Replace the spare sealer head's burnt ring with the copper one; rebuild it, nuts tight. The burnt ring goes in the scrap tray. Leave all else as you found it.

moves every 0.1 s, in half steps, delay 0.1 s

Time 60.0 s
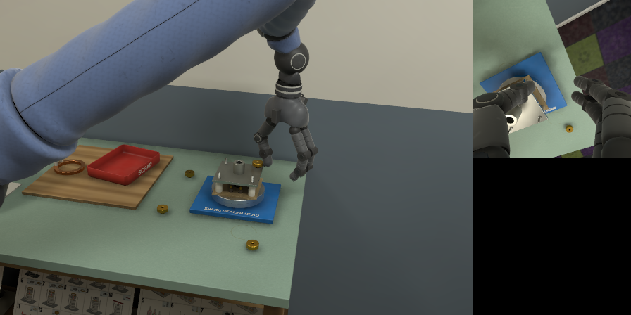C525 R533626513499600500577501436066t500459676i515548678m485548678e521500409

R461498510t500491500
R456500484t500490500
R463500458t500493500
R479502443
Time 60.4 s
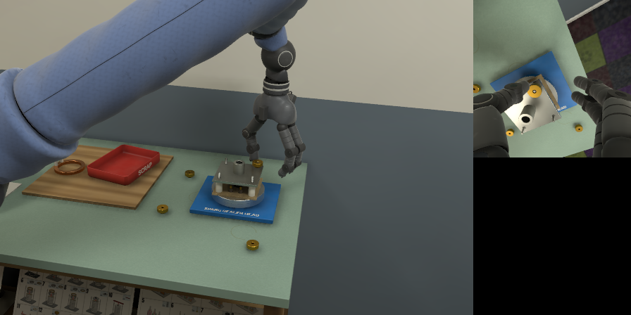C525 R525626514500600501575500434079t500446676i515548678m485548678e522500411

R502500447t500504500
R523502461t500506500
R536500489t500507500
R540500515t500507500
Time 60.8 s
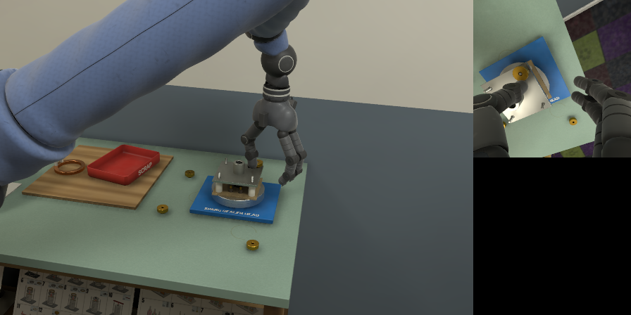C525 R526626505500600501576501435079t500446676i515548678m485548678e521498402

R535500542t500506501
R522502561t500500501
R494502552t500496501
R472500536t500492501
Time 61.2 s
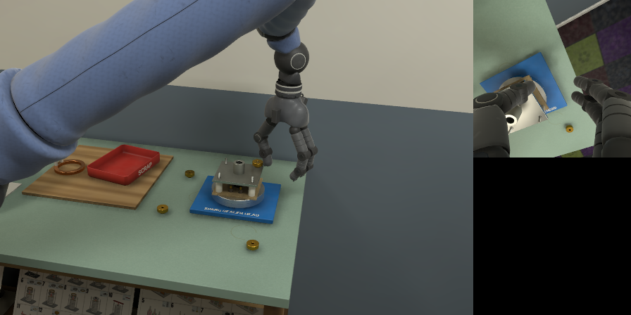C525 R533626513499600500576501436066t500459676i515548678m485548678e521500409

R459500510t500491501
R456500484t500490501
R463500458t500493500
R480498443
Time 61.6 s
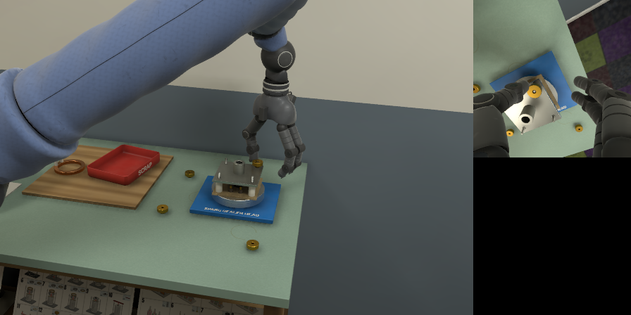C525 R525626514500600500575500434079t500446677i515548678m485548678e521500411

R502500449t500504499e501498455
R523500461t500507500
R536500487t500508500
R542500514t500509500
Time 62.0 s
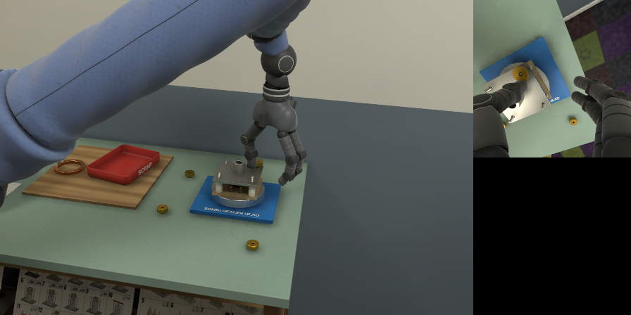C525 R526626505500600501576501435079t500446677i515548678m485548678e521499402

R535500542
R520500559
R494500552
R473500538t500493500
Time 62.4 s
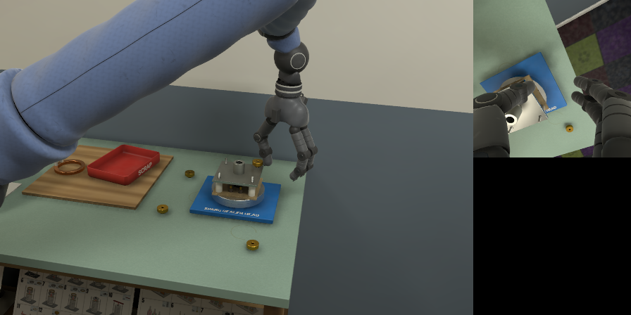C525 R532625513499600500576500435067t500459676i515548678m485548678e522500408

R459500510t500491500
R456500486t500491500
R460500482t500494501
R473498497
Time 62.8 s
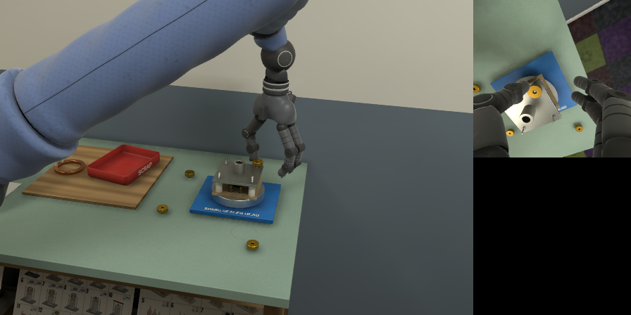C525 R525626515500600500576500434077t500448676i515548678m485548678e522501411

R485500507t500501500
Rt500503500
Rt500503500
hold
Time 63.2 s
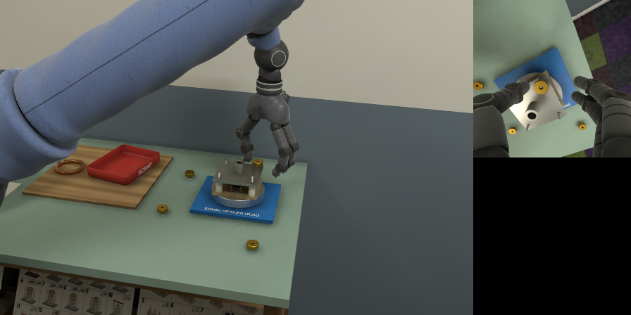C525 R522626516500600500576500435076t500449677i515548678m485548678e522501412

hold
R493500504t500501500
R485498509t500503499i500497498m500498498
R482498512t500508490i500489485m500489485
R484500511t500512485i500488482m500487482
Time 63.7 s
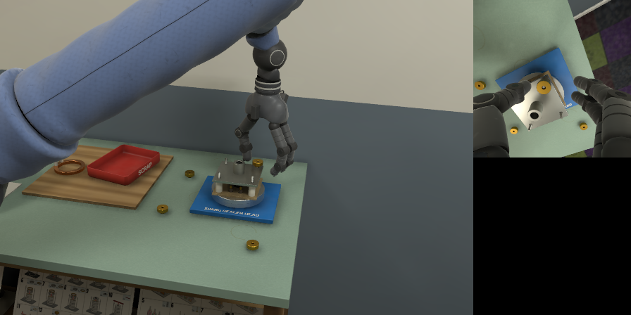C525 R521625517500600500576500435073t500451677i515547678m485547677e522501413

R485502509t500511485i500490487m500489487
R489506506t500509491i500490495m500490495
R493510504i500490499m500490499
R496516501t500503498i500494499m500494499
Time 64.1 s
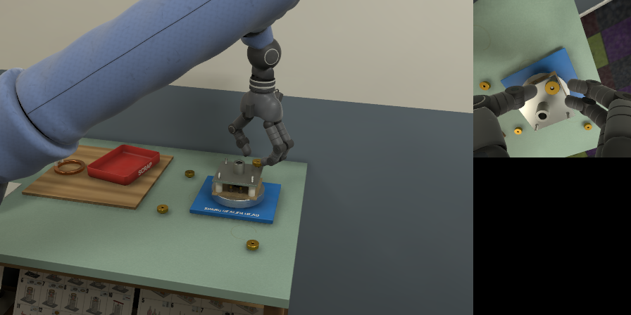C525 R518626519500600500576500435043t500466660i515532661m485531661e522501415

R498516498t500504500i500494500m500495500
R498516498t500506500i500496500m500497500
R498510498t500504500i500500499m500501500
R500508498t500504499i500499499m500499499
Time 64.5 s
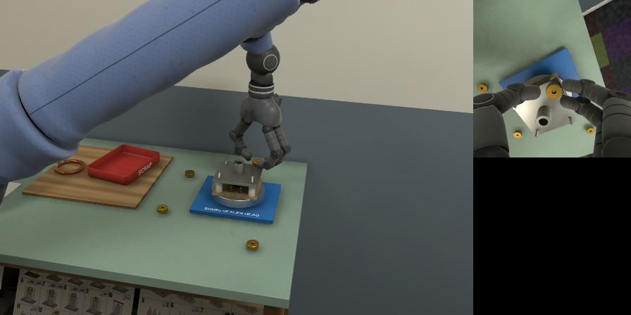C525 R518629520500600500576500435029t500472659i515523660m485523660e523503416

Rt500501500i500498500m500498500
Rt500504500i500496500m500495500
Rt500504500i500495500
Rt500504500i500495500m500495500
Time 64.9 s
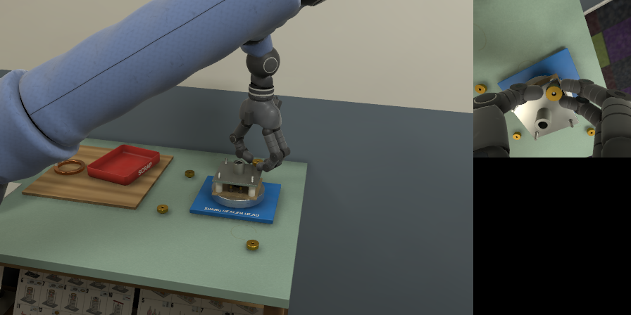C525 R518630520500600500576500435024t500475658i515521660m485522660e523504417

Rt500504500m500496500
Ri500500501
Rt500501499i500498499m500498499
Rt500505497i500494497m500495497
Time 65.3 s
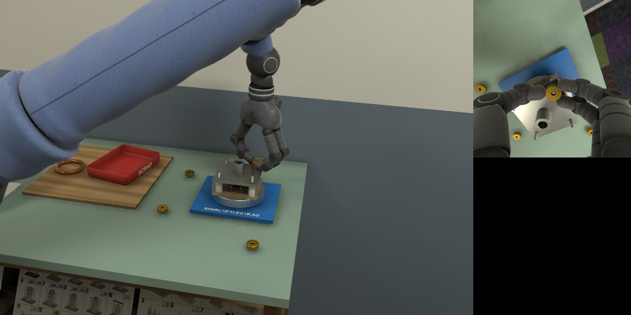C525 R518630519500600500576500435016t500479659i515518660m485518660e523504417

Rt500507496i500492496m500493496
Ri500494497m500494497
R498498498500490500500t500507497i500493498m500493498
R498498498500476500500
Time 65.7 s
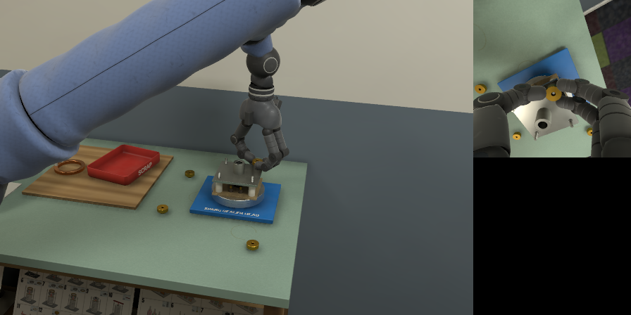C525 R518630519500600500576500435014t500480657i515516659m485517659e523504417

R498498498500460500500t500508496i500493497m500492497
R497498496500448500500
R497496496500456500500
R498494498500470500500
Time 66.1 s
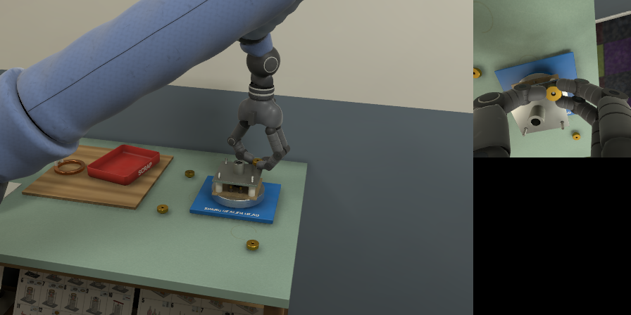C525 R518630519500600500591500458013t500480658i515516660m485516660e521501417

R498496498500484500500t500507497i500494497m500493497
hold
Rt500506497m500494497
R498498498t500506498
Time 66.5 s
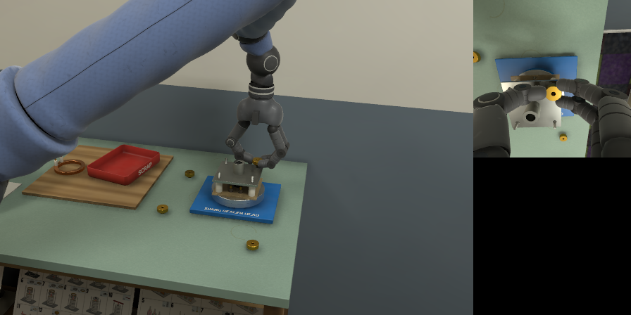C525 R518629519500600500596500472013t500480658i515516660m485516660e520499418

Rt500505498i500495498
hold
R498496498m500495498
R498486498
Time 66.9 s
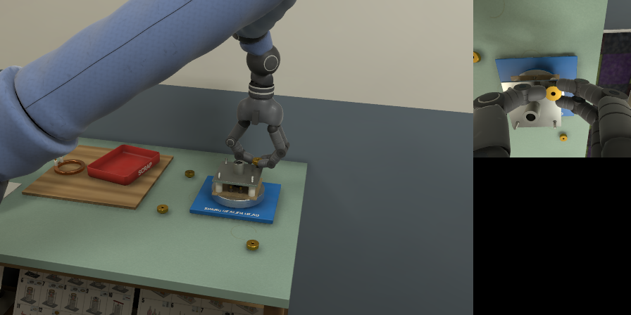C525 R518629519500600500596500471014t500480658i515516660m485516660e520499418

R498476498
R498472498t500505498
R500478502i500496498
R509488515
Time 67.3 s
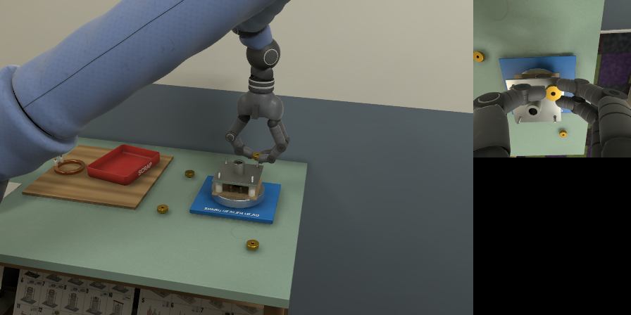C525 R518625519500600500596500471014t500480658i515516660m485517660e519497417

R521502533500498498500
R535520554500496498500
R545538571500494498500
R545560573502494498500
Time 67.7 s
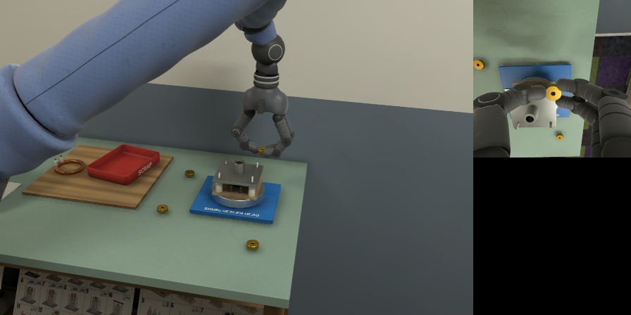C525 R522625526500600500596500473014t500480658i515516660m485517660e518498424

R539574564501496496500
R529580545e516556560
R518574529502498498500e518554541
R509562513
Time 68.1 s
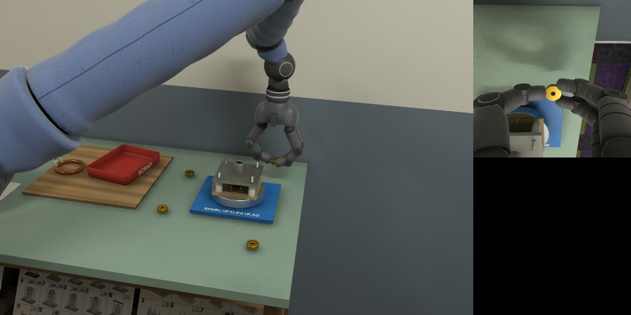C525 R531640540502600498597498476014t500480658i515516660m485517660e520507441

R501544504
R498530498
R497516496
R497506496
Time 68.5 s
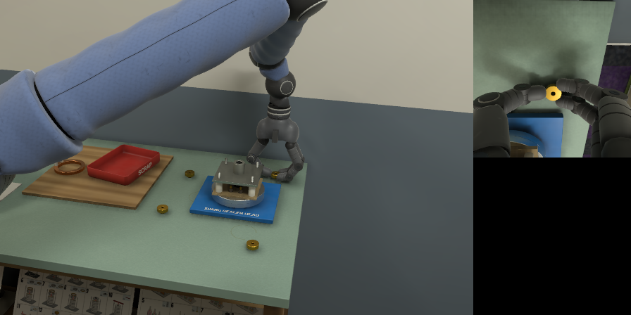C525 R533651542502600499597498476014t500480658i515516660m485517660e522514445

hold
hold
R500502498
Rt500502499i500498499m500498499
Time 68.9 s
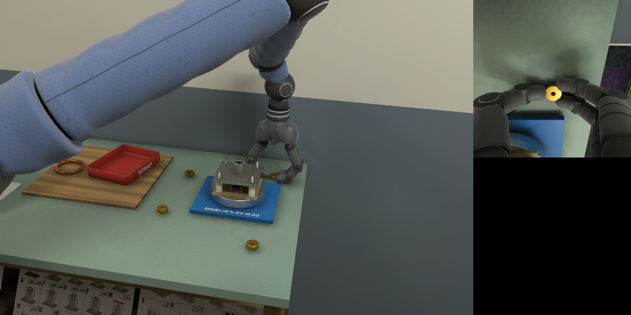C525 R532652542502600499597498476014t500480658i515516660m485517660e523514445

Rt500499500i500501500m500501500
Rt500498500i500502500m500502500
Rt500497500i500503500m500503500
Rt500496500i500504500m500504500
Rt500495501i500507500m500506500
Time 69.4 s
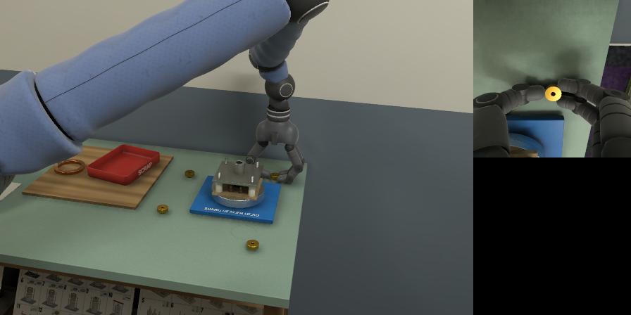C525 R532652542502600499597498476019t500477658i515518660m485519660e523514445

Rt500495501i500505500m500506500
Rt500496501m500505500
Rt500496501m500502500
Rm500499500
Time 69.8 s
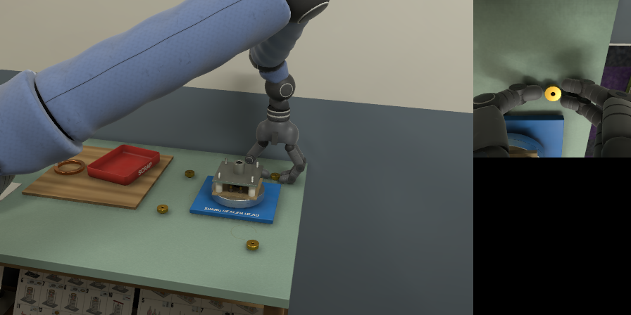C525 R532652542502600499597498476029t500473658i515524660m485525660e523515445

R498488498m500499500
R498472498t500496501i500503500m500501500
R497446496t500499500m500503500
R497422496t500501500
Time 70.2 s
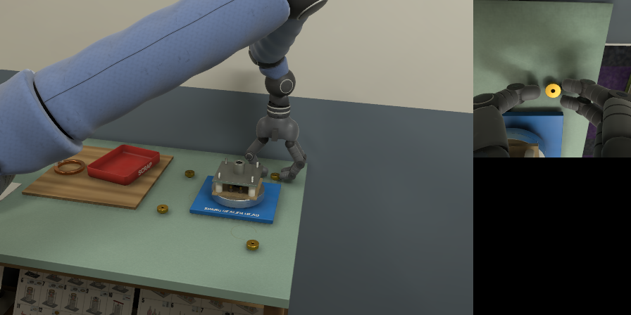C525 R532648542502600499597498476033t500470659i515525660m485525660e522513444

R489406486
R476404470500498498500
R457414447
R440430426498496498500
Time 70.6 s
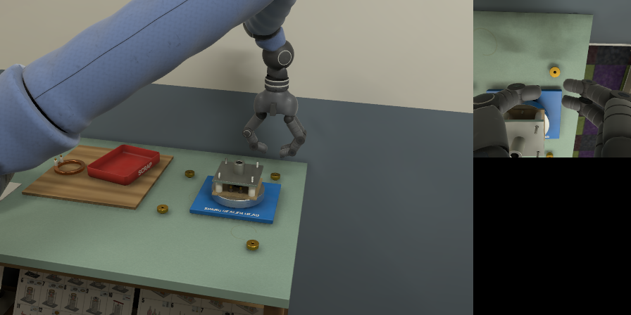C525 R529628538503600500597497477033t500471659i515527660m485527660e518502437

R430454412498496498500
R424476407498496498500
R431492412498496498500
R440500426498496498500
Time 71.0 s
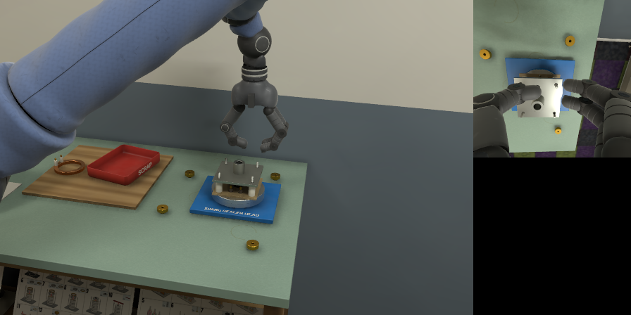C525 R514620520505600500598495480033t500471659i515527660m485527660e515492419

R457506445
R471514465
R484512483
R493506493
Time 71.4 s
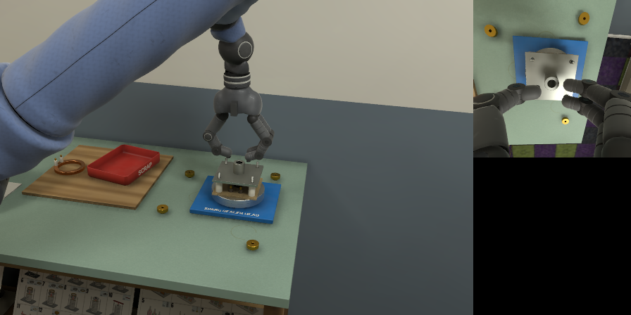C525 R506621509506600500598494481033t500471659i515527660m485527660e515491410

R497502496498500500500
hold
hold
R499506504
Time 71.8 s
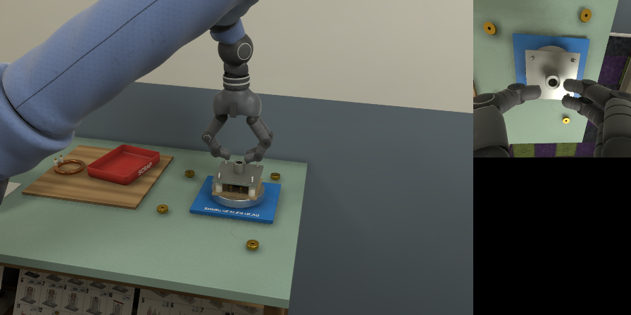C525 R506621509506600499598494481033t500471659i515527660m485527660e515491410

R500516512
R500528512
R501534504t500503500i500498500m500498500
R500528498t500511500i500490500m500490500
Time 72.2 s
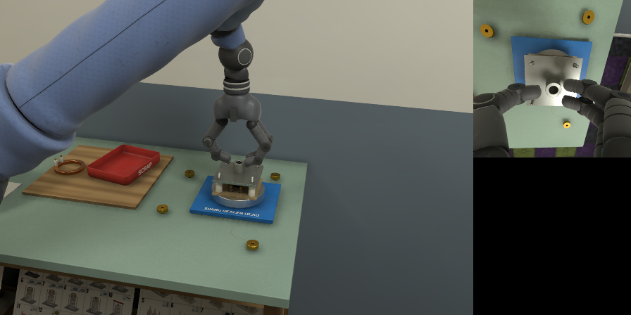C525 R506626511506600498598494481033t500471659i515527660m485527660e516493413

R498520498t500504498i500497499m500498499
R498510498t500499500i500499500m500499500
Ri500495500m500495500
Ri500496501m500496501
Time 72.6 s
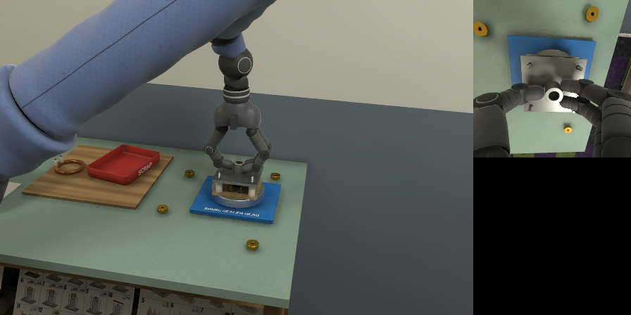C525 R506630511506600499598494481025t500476658i515522660m485523660e518495415

Rt500499500i500495500m500495500
Rt500505498i500497498m500498498
Rt500513494i500490495m500491495
Rt500520489i500485491m500485492
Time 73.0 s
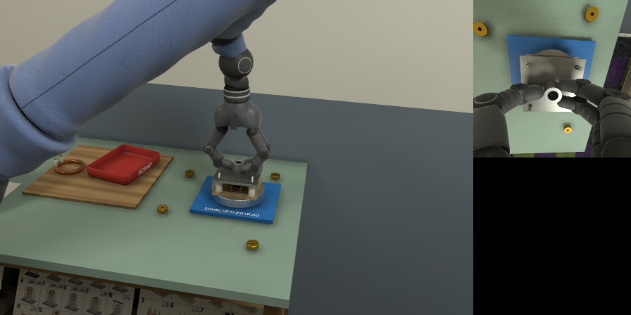C525 R506630511506600499598494481019t500477658i515518660m485518660e518495415

Rt500520488i500482490m500483491
R498492498t500519490i500482491m500483492
R498484498t500516492i500485493m500486494
R498466498t500515492i500485492m500486493
R498448498t500515491
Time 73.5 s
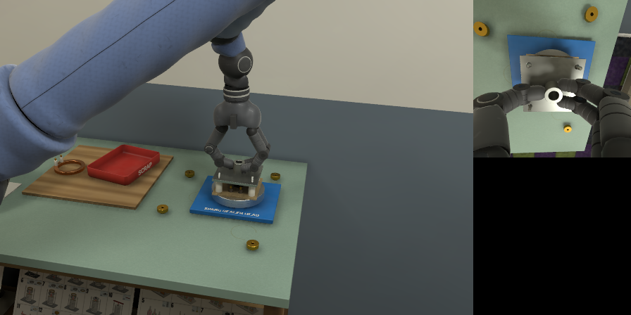C525 R506629511506600499598494481017t500479658i515518661m485518660e517495414

R497446496
R497462495
R492482481500502500500t500513493i500486492m500487493
R486494462500506500500i500487492m500488493
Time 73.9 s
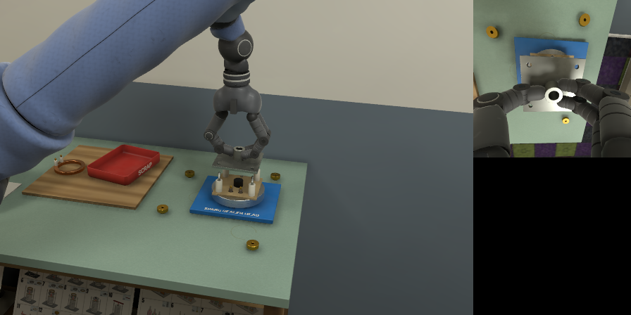C525 R506619511506600499598494481017t500479658i515518661m485518660e514490411

R477496435500510500500t500512493
R466494413500514500500t500512494i500487493
R461498398500516500500
R460502392500518500500
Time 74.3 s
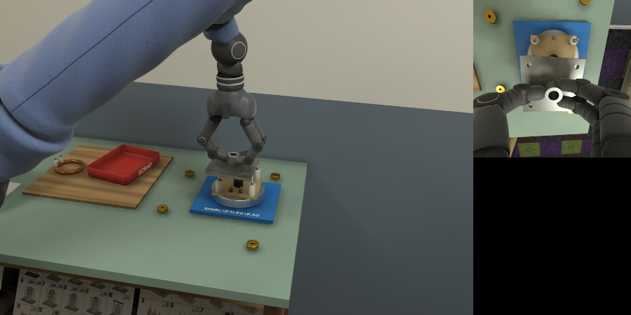C525 R502619498506600499596494474017t500479658i515518661m485518660e514489399

R461516394498518500500
R462536400498516500500
R467560415498514500500
R475574434498510502500
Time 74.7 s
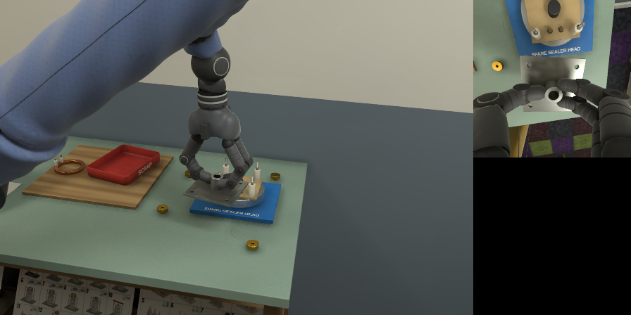C525 R493624476506600498592494462017t500479658i515518661m485518660e512490381

R482578459498506502500
R489570476498504500500t500511494i500488493m500489494
R494558489
R497544496
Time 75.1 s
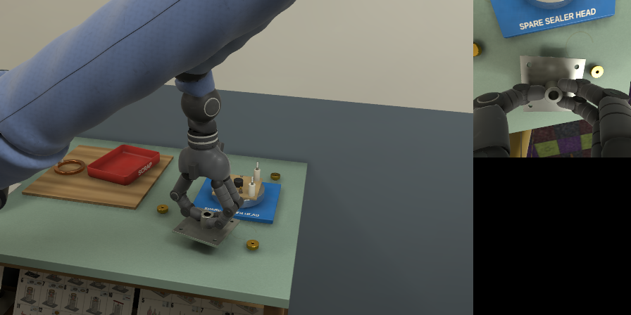C525 R490640466505600497590494457017t500479658i515518661m485518660e518497381

R498530498
R498516498
R498506498
hold
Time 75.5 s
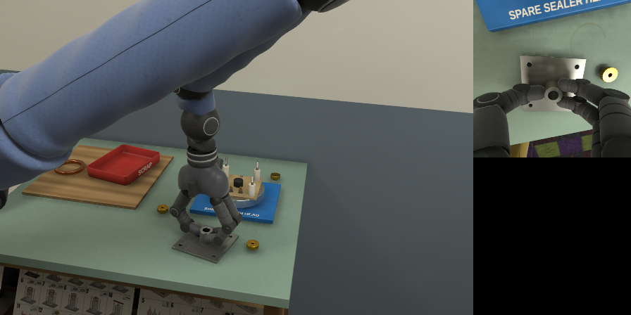C525 R489648465505600497590494457017t500479658i515518661m485518660e521501385

Rt500513493i500487493m500488494
hold
R498498498500500500500
hold
R498498500
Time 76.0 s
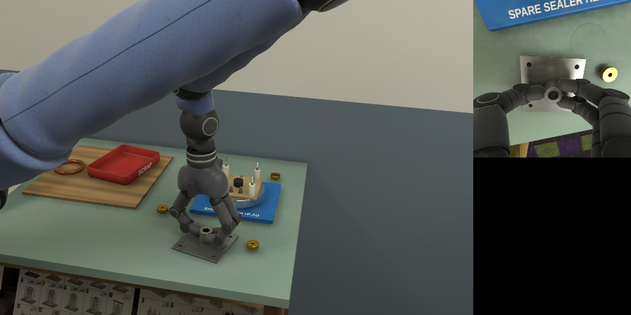C525 R489648465506600497590493457017t500479658i515518661m485518660e522501386

hold
hold
R498498498500500500500
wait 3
R498500500t500508496i500492496m500492496
Rt500501499i500498499m500499499
Rt500499500i500501500m500501500
Rt500497500i500503500m500503500
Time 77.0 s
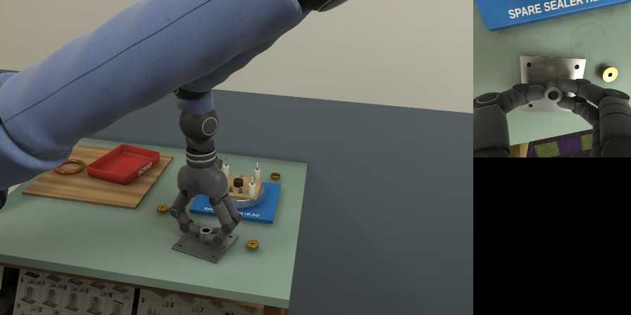C525 R489648465506600497590493457018t500478658i515518661m485518660e522501386

Rt500496500i500504500m500504500
Rt500495500i500507500m500506500
Rt500498500i500505500
Ri500503499
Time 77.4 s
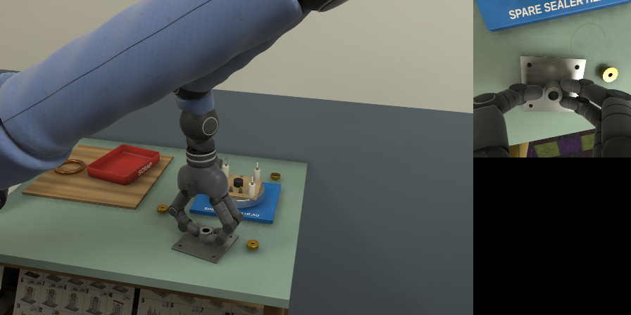C525 R489648465506600497590494457028t500473658i515524661m485524660e522501386

hold
hold
R500496498
R498484500502500500500m500499499
R498466500t500502500i500499500
